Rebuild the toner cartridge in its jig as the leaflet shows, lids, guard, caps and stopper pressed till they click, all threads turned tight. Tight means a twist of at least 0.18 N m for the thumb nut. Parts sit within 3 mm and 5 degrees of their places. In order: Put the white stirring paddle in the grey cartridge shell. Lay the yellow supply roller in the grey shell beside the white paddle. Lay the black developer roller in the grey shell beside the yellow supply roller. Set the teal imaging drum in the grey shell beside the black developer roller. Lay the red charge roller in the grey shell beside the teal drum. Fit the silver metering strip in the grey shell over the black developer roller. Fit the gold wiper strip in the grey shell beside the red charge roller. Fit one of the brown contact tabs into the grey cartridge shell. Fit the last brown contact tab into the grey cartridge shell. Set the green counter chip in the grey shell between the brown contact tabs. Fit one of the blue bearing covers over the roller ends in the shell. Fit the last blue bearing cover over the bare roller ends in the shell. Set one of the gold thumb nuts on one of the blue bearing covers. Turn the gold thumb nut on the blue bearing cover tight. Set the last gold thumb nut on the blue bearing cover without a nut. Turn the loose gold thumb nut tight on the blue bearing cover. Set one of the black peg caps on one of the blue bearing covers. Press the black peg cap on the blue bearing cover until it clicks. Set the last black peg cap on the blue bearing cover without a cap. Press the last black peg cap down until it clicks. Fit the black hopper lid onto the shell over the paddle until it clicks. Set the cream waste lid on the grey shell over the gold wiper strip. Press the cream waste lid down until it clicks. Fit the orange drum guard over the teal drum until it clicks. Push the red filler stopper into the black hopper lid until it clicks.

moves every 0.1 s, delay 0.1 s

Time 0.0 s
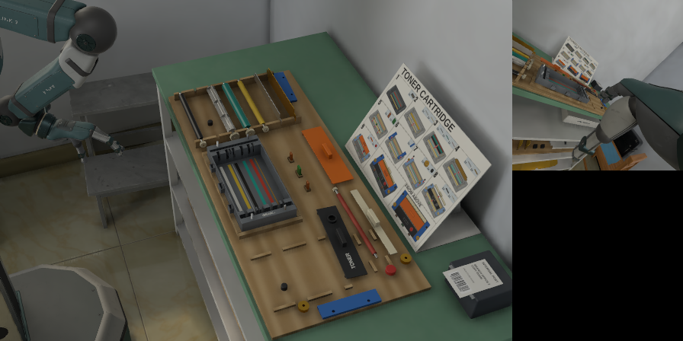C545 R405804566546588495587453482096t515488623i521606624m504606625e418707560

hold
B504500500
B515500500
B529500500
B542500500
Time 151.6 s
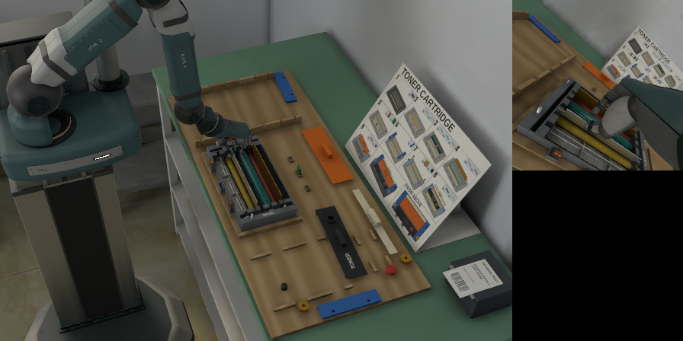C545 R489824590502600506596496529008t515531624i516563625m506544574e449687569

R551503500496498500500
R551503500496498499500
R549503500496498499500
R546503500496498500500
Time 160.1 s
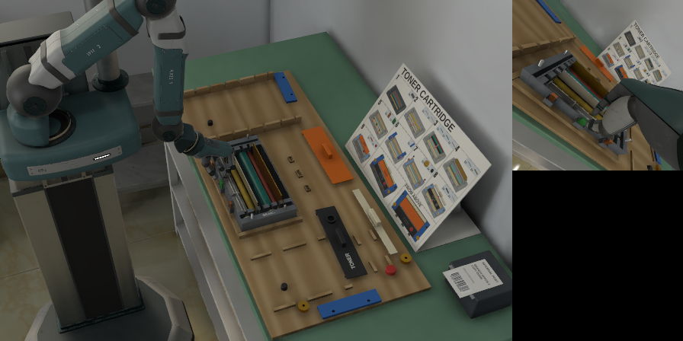C545 R479826571507600496595495531004t515533624i516560625m507544574e451687561

hold
hold
Rt500498501i500503501
Rt500489502i499514502
Rt500474503i499529502
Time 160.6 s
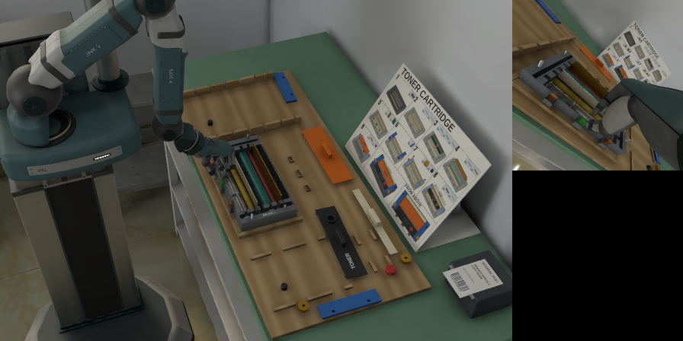C545 R479825571507600496595495531004t515533624i515561626m507544574e451686561

Rt500463499i499537498
Rt501466497i501530496
Rt500479496
hold
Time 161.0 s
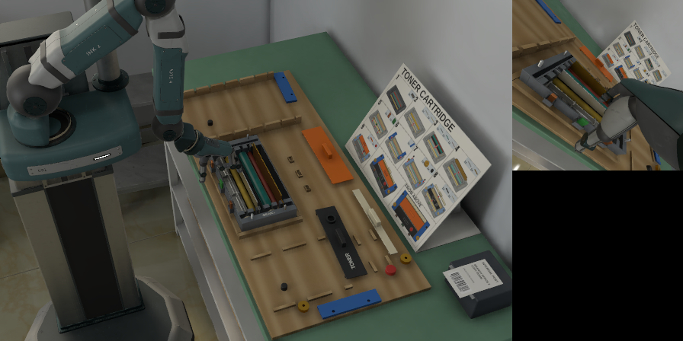C545 R479825571507600496595495531065t515493625i515602625m507544574e451686561

hold
hold
R508498490502505500500t500511501i499489501
R516496479503511500500
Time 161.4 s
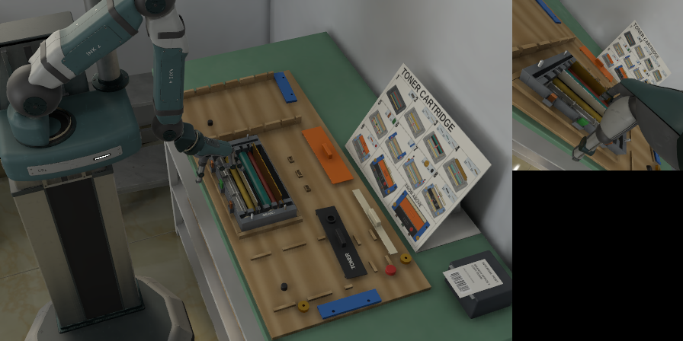C545 R480825571507600496595495530070t515488623i515605624m507544574e451686561

R521494471505515501500t500513500i500487499
R524493468505516501500t500510496i500487490
R526492466505517500500t500511489i501486483
R526492464506517499500t501512483i501491485
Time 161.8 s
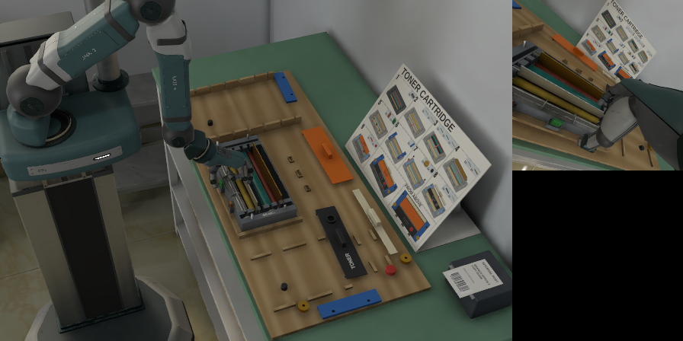C545 R489823559505600502600495508043t515506622i515584619m507544574e451684553

R526493462506517499500t501507488i501498493
R527493461506517499500t500504493i500499498
R528492460506517499500t499501500i500498500m500500499
R528492459506516499500t500501498i500499499m499500500
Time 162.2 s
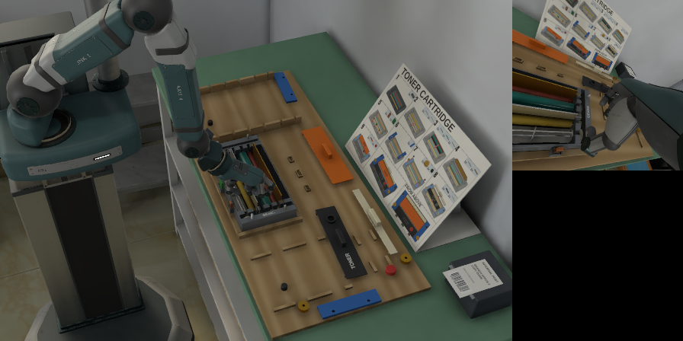C545 R501820544508599510598494482030t516515608i516578608m507544574e451683543

R528492458506516499500t500503499i500498499m500500499
R529491457506516498500t500501499i500501500m500500501
R530491457506516498500i500501500
R530492457507516498500
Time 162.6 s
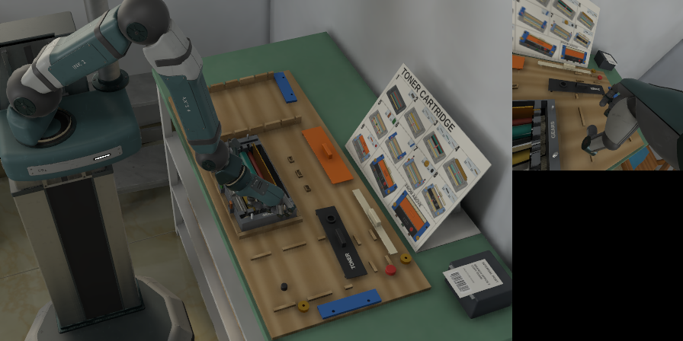C545 R512817529512598516592495461028t516517607i516576607m506544574e450684534

R530492457507516497500
R530491456506515497500
R529491456506514497500m500500499
R529491456506514497500
